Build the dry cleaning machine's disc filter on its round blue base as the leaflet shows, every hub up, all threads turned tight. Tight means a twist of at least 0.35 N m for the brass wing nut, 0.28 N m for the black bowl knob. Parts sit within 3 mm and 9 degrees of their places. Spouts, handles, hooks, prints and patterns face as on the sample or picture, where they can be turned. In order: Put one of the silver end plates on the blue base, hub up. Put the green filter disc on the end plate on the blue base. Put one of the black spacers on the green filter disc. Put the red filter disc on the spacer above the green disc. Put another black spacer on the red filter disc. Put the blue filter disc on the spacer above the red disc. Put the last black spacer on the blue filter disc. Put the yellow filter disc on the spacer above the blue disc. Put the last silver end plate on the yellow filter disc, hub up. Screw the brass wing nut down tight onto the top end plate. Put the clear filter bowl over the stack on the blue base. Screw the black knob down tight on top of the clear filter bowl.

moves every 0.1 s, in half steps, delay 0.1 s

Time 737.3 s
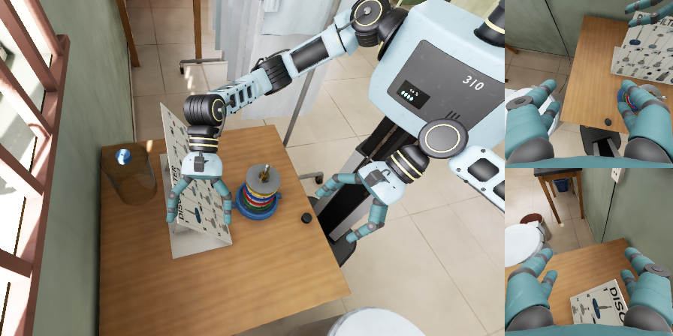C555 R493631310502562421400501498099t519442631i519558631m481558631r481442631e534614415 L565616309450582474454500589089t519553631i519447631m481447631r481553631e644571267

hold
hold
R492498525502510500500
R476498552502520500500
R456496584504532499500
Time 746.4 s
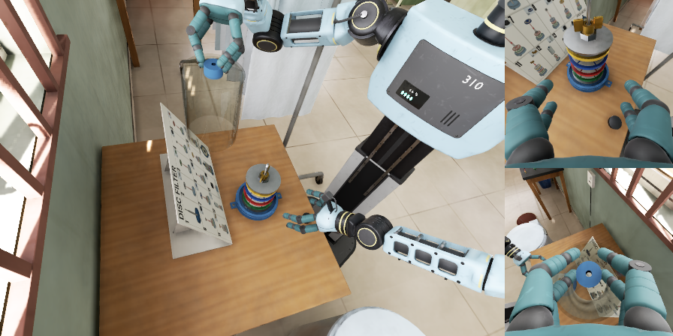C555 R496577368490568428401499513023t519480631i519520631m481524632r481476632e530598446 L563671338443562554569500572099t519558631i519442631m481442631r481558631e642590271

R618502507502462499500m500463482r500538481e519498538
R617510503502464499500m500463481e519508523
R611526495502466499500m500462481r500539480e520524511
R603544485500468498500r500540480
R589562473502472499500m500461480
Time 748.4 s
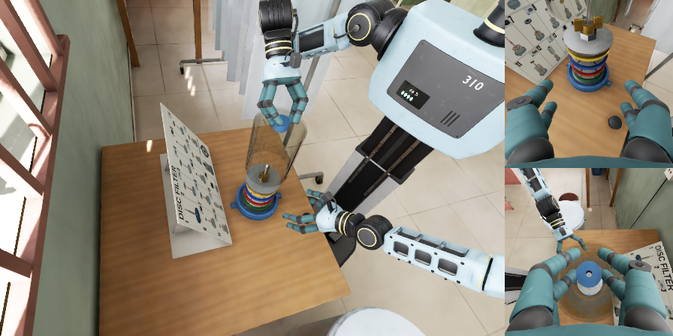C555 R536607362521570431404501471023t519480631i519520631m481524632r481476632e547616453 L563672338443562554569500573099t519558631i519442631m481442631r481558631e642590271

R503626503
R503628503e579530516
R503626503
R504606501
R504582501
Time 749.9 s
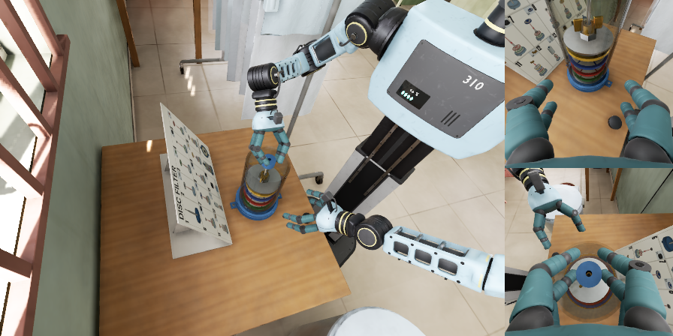C555 R536645362520570431404500472023t519480631i519520631m481524632r481476632e571625458 L563672338443562554569500573099t519558631i519442631m481442631r481558631e642590271

R504514501
R502506500
hold
hold
hold
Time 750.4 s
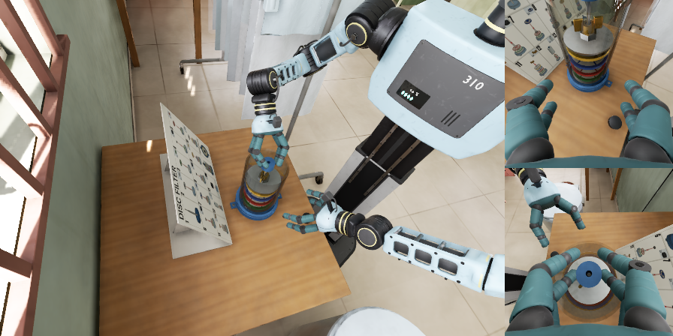C555 R536648362520570431404500472023t519480631i519520631m481524632r481476632e572625459 L563672338443562554569500573099t519558631i519442631m481442631r481558631e642590271

hold
R504510501
R504522501500498500500e510508494
R504524501500492500500e500506492
R504516501500484500500
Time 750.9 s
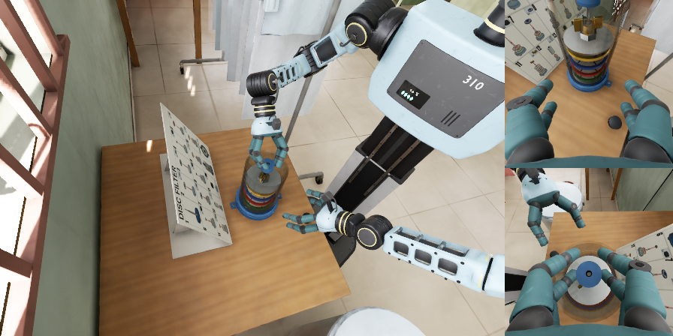C555 R536650362521570431404500471023t519480631i519520631m481524632r481476632e572625458 L563672338443562554569500573099t519558631i519442631m481442631r481558631e642590271

R501506502500480500500
R501502502500480500500
R501500502500494500500
R502498500500512500500
R504500501500526500500
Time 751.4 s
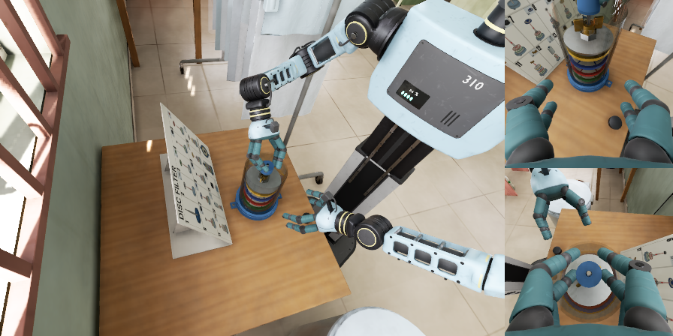C555 R536652362528569434408500462023t519480631i519520631m481524632r481476632e569625457 L563672338443562554569500573099t519558631i519442631m481442631r481558631e642590271

R504500501500530500500
R504502501500526502500
R502502500500520502500
R502502500
hold
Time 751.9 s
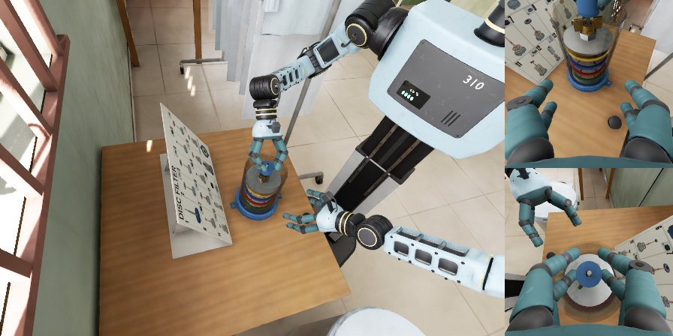C555 R536653362515569430402500479023t519480631i519520631m481524632r481476632e576626459 L563672338443562554569500573099t519558631i519442631m481442631r481558631e642590271

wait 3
R504500501
hold
hold
Rt500488500i500512500m500470485r500530485 L507494496497492497500t500496500i500505500m500505500r500495500
R502498500t500476499i500524500m500482491r500518491 L515486489494484492500
R502496500t500466500i500534500m500497499r500504499 L523478481489474487500t500499500i500501500m500501500r500499500
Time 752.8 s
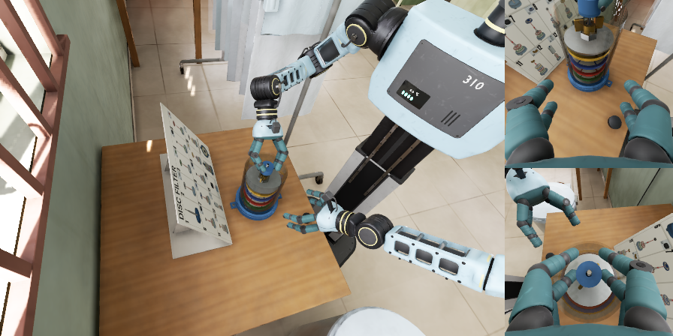C555 R536653362514569429402500480033t519475632i519524631m481524632r481476632e577626459 L563671338443563552567500574095t519556631i519444631m481444631r481556631e642591271

R502492500t500467499i500535499m500510504r500490504 L527472474486468482500t500491501i500513501m500513501r500487501e559520488
R503472505i500525499m500517505r500483505 L530470471485462480500t500499500i500501500m500501500r500499500e550514492
R500448506t500489499i500514499m500523503r500476503 L531468469485460480500t500492501i500513501m500513501r500488501
R494428500492504498500m500528499r500472499e491500496 L531470469487460478500t500503499i500496499m500496499r500504499
R486424488484510498500m500524496r500476496e495510486 L529470468488460476500
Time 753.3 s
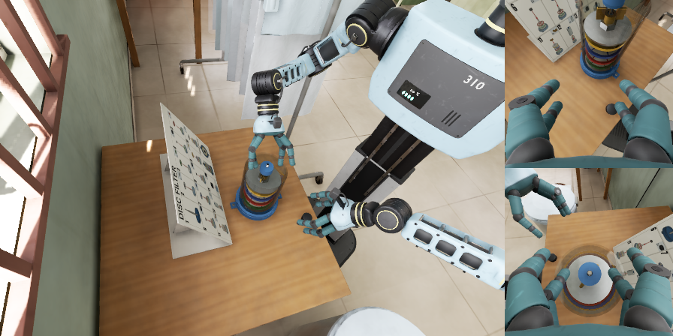C555 R536648363514569429402499480108t519438631i519562631m481542636r481458635e576625460 L569666331442576531546500589080t519549632i519453632m481453632r481547632e654594269

R481440470474516496500 L528470470490460475500
R478466457466520495500m500509497r500491497 L528470470490460475500
R475484446462522496500 L528468470492462473500
R475494444459524498500 L528470472494464474500
R475496444461524500500 L524474477497468479500
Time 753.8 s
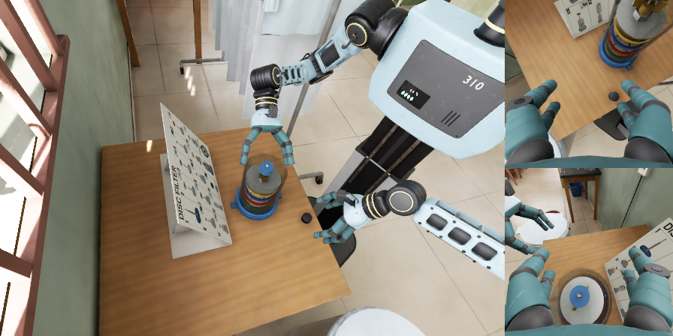C555 R531638354506552415400500493110t519437631i519563631m481562632r481438631e578629455 L575659324451587509519500598089t519553631i519448631m481447631r481552631e655593268

R477498447463524501500 L519482482498476483500
R481498454468520502500 L511490490499486489500
R486498465477514502500
R493500480485508502500 L502498500
hold
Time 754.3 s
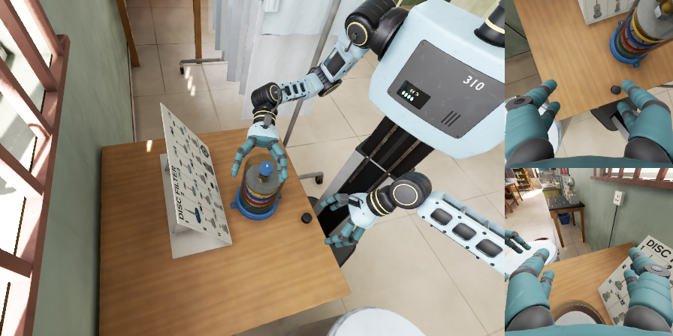C555 R526637344494531405400500507110t519437631i519563631m481563631r481437631e586634446 L578657321459591502505500600089t519553631i519448631m481447631r481553631e654591267

hold
hold
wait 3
L500500500
hold
hold
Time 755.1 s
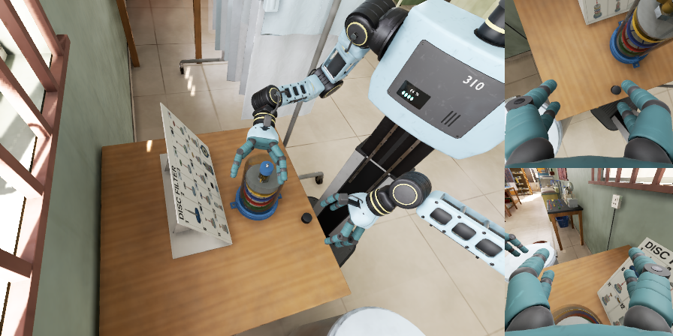C555 R526637343493529405400500508110t519437631i519563631m481563631r481437631e587634445 L578656321460591502505500600089t519553631i519448631m481447631r481553631e654590267

hold
B500500499
B496500492
B488500478
B480501462
B473501448
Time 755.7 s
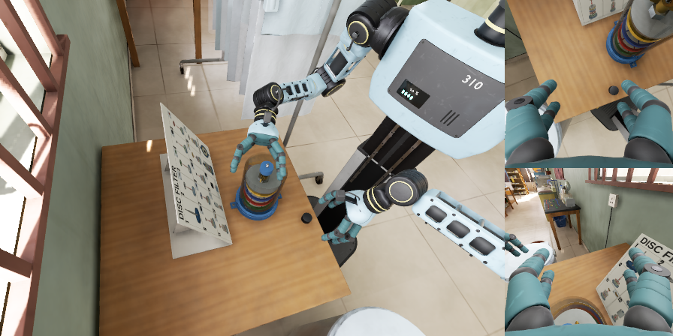C555 R526637349489530405401500512110t519437631i519563631m481563631r481437631e590634448 L577657325460592504509499600089t519553631i519448631m481447631r481553631e652591268

B468501438
B464502431
B463502429
B464502430
B467502436
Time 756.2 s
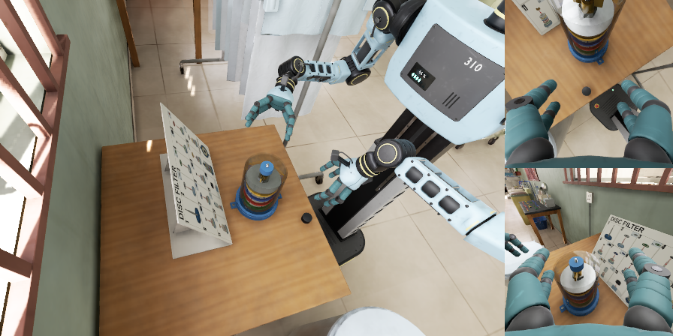C555 R535637390466529411406500535110t519437631i519563631m481563631r481437631e619634468 L579656353462591513533500594089t519553631i519448631m481447631r481553631e638591279

L500500498 B471502444
B478501456
B485500471
B494500488
hold
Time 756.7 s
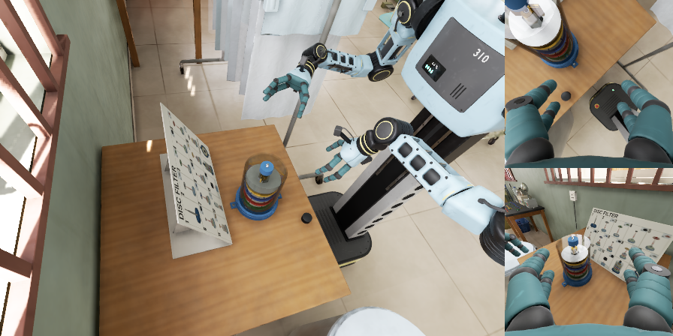C555 R547637414452529417414499550110t519437631i519563631m481563631r481437631e645634479 L585656371464591519548500588089t519553631i519448631m481447631r481553631e629591290

hold
hold
hold
hold
hold
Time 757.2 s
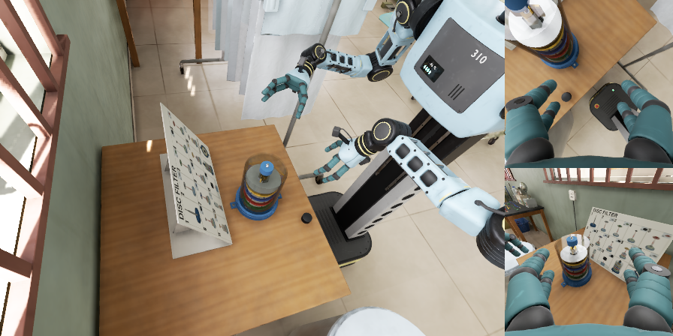C555 R546637413452529417413500550110t519437631i519563631m481563631r481437631e646634479 L584657371465591520548500588089t519553631i519448631m481447631r481553631e629591290

hold
hold
hold
hold
hold
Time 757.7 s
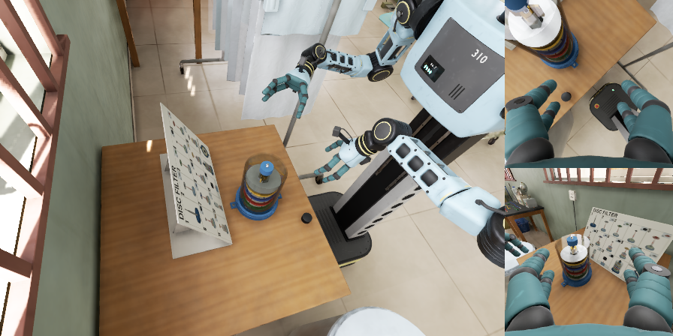C555 R546637413452529417413500550110t519437631i519563631m481563631r481437631e646634479 L584657371465591520548500588089t519553631i519448631m481447631r481553631e629591290

L502516492501484494500t500494500i500505500m500505500r500495500
L499534481503464486500t500498500i500502500m500502500r500498500
L496558468506438477500t500493501i500510501m500510501r500491501
L492574457507420471500t500495500i500505500m500505500r500495500
L494586451508408467500t500495500i500505500m500505500r500495500
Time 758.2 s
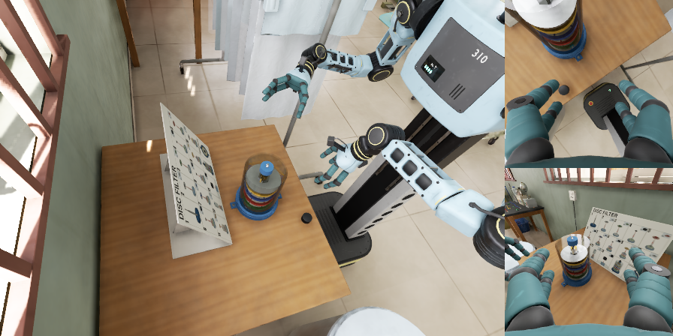C555 R546637414452529417414500550110t519437631i519563631m481563631r481437631e646634479 L583663367469594514526494596079t519548631i519453631m481452631r481548631e629593291

L494590449508404467500t500496500i500504500m500504500r500496500
L493592447506402469500t500496500i500504500m500504500r500496500
L493592447504402470500t500494500i500509500m500509500r500491500
L492592449501402471500t500498500i500502500m500502500r500497500
L494586451501406473500t500493499i500510499m500510499r500490499
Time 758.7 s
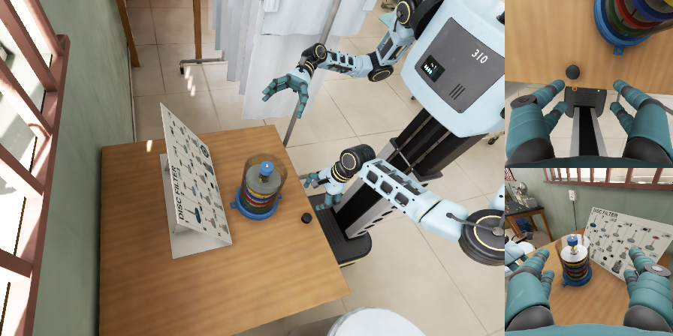C555 R546637414452529417414500550110t519437631i519563631m481563631r481437631e646634479 L582683356487599503453491588064t519540631i519460631m481460631r481540631e631604295

L496572460499422479500t500501500i500498500m500498500r500502500
L498552468498442485500
L501530482498466491500
hold
hold
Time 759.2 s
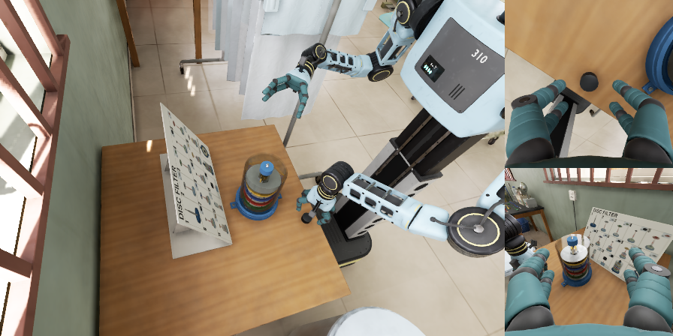C555 R546637413452529417414500550110t519437631i519563631m481563631r481437631e646634479 L581696348501600500418500557065t519541631i519460631m481460631r481540631e632610300

hold
L498524500t500494500i500506500m500506500r500495500
L498548500t500488500i500512500m500512500r500489500
L498560500t500488500r500489500
L502554500t500488500i500512500m500512500r500488500
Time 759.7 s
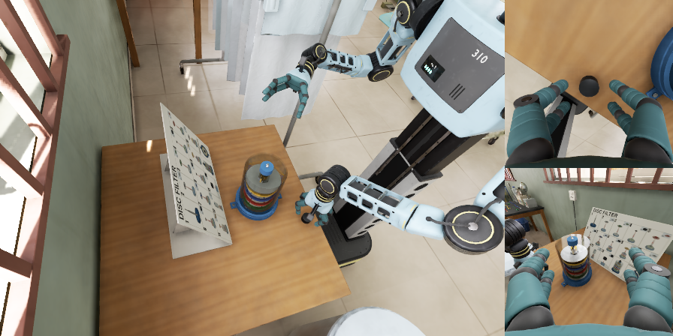C555 R546637413452529417414500550110t519437631i519563631m481563631r481437631e646634479 L581701348501600500417501556051t519533631i519466631m481466631r481535632e631612302

L502536500t500488500i500512500m500513500r500488500
Lt500488500i500512500m500513500r500487500
Lt500489500i500512500m500512500r500487500
Lt500497499i500505498m500505498r500494498
Lt500492497i500513495m500513495r500487495
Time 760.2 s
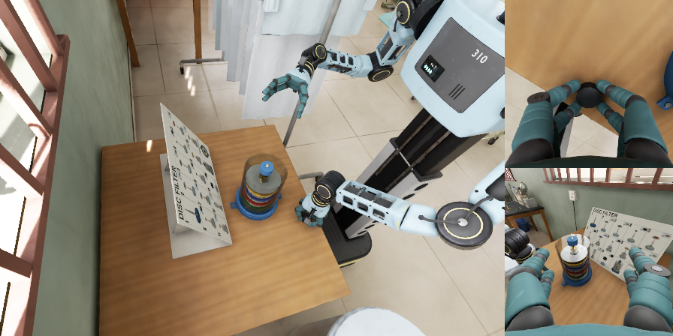C555 R546637414452529417413500550110t519437631i519563631m481563631r481437631e646634479 L581707348501600500417501556018t519517631i519482631m481482631r481518632e631615305

Lt500497499i500504499m500504499r500496499
Lt500493498i500508498m500508498r500491498
Lt500491497i500512496m500512496r500487496
Lt500489496i500516494m500516494r500484494
Li500516494
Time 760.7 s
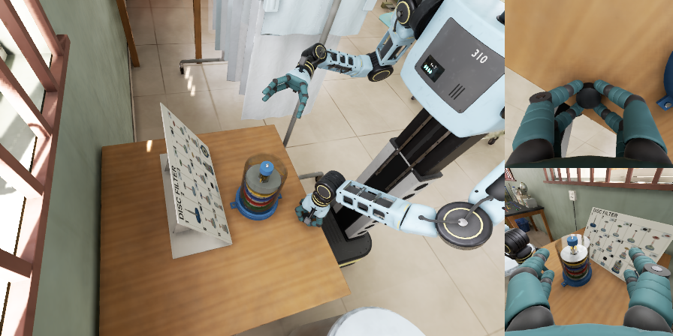C555 R546637414452529417413500550110t519437631i519563631m481563631r481437631e646634479 L580707348500600500417500556013t519514630i519485630m481486630r481514630e631615305

L502488500
L502470500500498500500
L495444503500484500500r500486494
L486422505500458500500e493474480
L473406510500428500500t499490496i500516493m500515493r500485493
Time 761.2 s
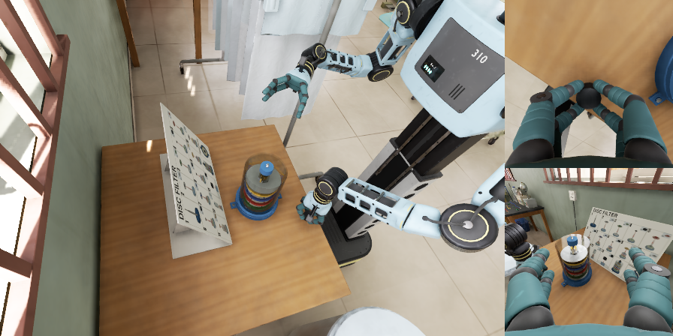C555 R546637414452529417413500550110t519437631i519563631m481563631r481437631e646634479 L580701348500600500414500552012t519513630i519485630m481487630r481513630e631613303

L462396513500404500500t499489496i500519492m500518492r500483492
L457392516500388500500t499487495i500521491m500520491r500480491
L454390517500380500500t499487494i500522490m500521490r500480490
L454390519500376498500
L454388519500374498500i500521490m500520490
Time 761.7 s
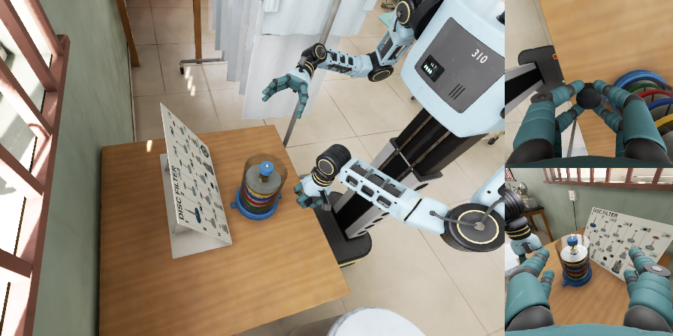C555 R546637414452529417413500550110t519437631i519563631m481563631r481437631e646634479 L571679351500600500402500480011t519513630i519486630m481487630r481513630e629609301

L452388519500376498500
L454390517500376500500
L452392519500376500500
L450398518500376500500
L441414522500376500500
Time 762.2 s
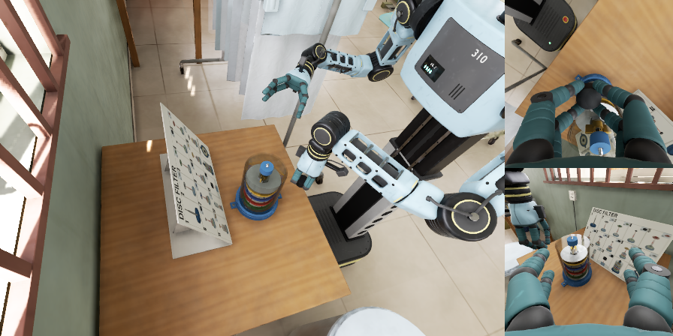C555 R546637414452529417414500550110t519437631i519563631m481563631r481437631e646634479 L561655355500600500458500409010t519513630i519486630m481487630r481513630e622606306

L431436526500376500500
L418462531500378500500
L409486534500378500500
L411502533500392500500
L427510529500414502500
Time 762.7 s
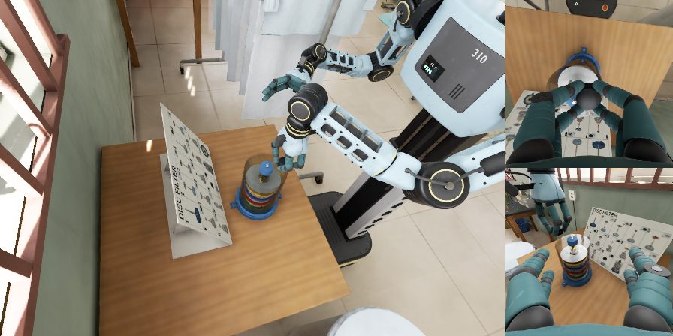C555 R546637414452529417414500550110t519437631i519563631m481563631r481437631e646634479 L546645360501600500538500407010t519513630i519486630m481487630r481513630e611601321

L452508519500442502500
Lr500479489
L494502500499488504500
Lt499490496i500518492m500517492r500483491
Lt499492498i500514494m500513495r500486494
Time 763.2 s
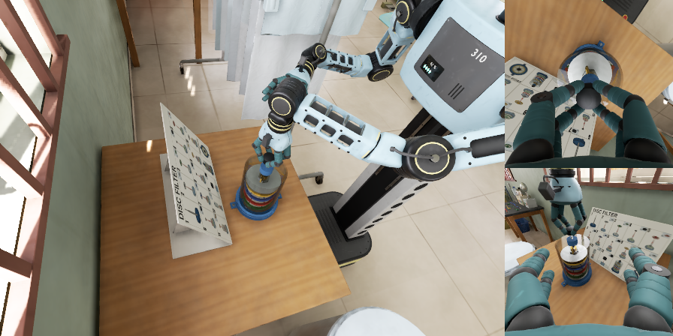C555 R546637414452529417414500550110t519437631i519563631m481563631r481437631e646634479 L535646364500600500573500431010t519513630i519486630m481487630r481512630e605596333

Lt499492497
L502500499
L503508497
L506516493
L506522493
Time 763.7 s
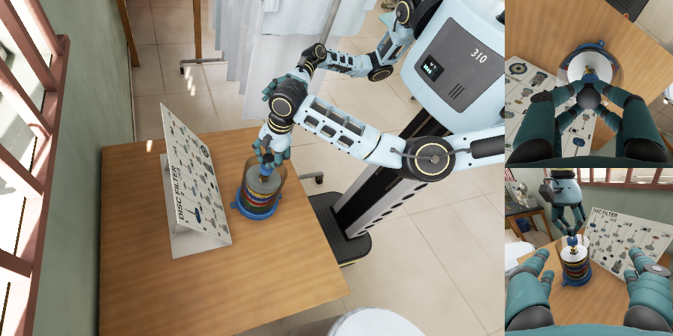C555 R546637414452529417413500550110t519437631i519563631m481563631r481437631e646634479 L535647364500600500573500431011t519513630i519486630m481487630r481513630e605596333

L505522495
L502516499
L502508499
hold
Lt499490496i500516493m500515493r500484492
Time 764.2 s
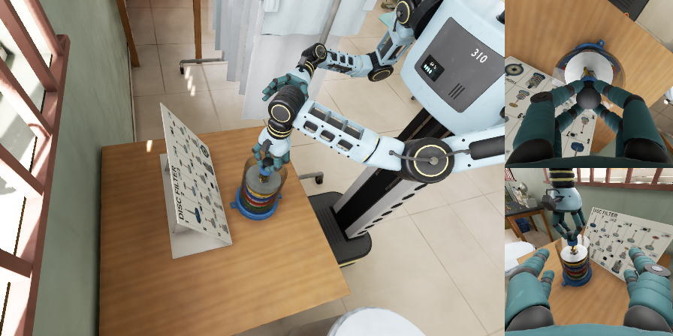C555 R546637414452529417414500550110t519437631i519563631m481563631r481437631e646634479 L535651363500600500573500431012t519513630i519486630m481487630r481513630e606597333

hold
Lt499489495i500519492m500518492r500482491
L502500499500514500500t499487495i500521490m500520491r500480490
L502500499500536500500
L502500499500568500500
L502500499500596500500
L502500499500618500500
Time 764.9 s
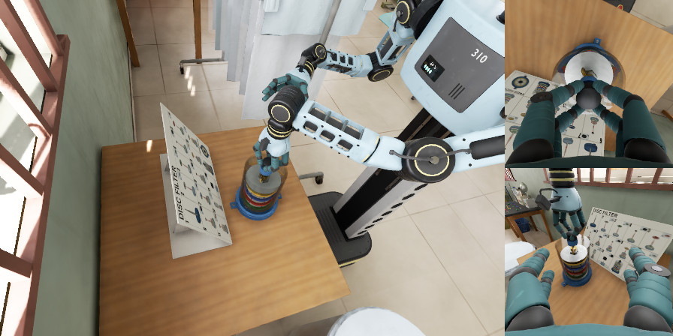C555 R546637414452529417413500550110t519437631i519563631m481563631r481437631e646634479 L535651363500600500553500415011t519513630i519486630m481488630r481512630e606597332

L502500499500628500500t499488495i501520491m501518491
L503500497500632500500t499489495m501517492r501481491
L503500497500632500500
L503502497500632500500i501519491r501482491
L503502497500630500500
